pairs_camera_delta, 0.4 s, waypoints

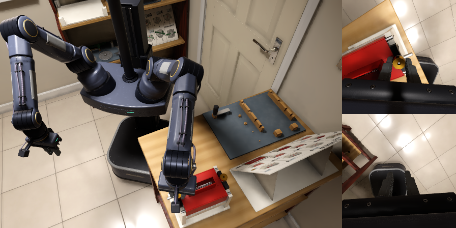R -480 157 985, 3 62 79, -99 -11 12, 24. L 22 270 803, 3 62 79, -99 -11 12, 26. Base. Camera 969, -3 -62 -79

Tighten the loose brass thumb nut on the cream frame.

R: position x=+0 y=+0 z=+0 | L: position x=+1 y=+0 z=+0 rotation rx=+1.1 ry=+25.7 rz=+32.8 grip=-26 | base forward=+0 left=+0 turn_left=+0.0
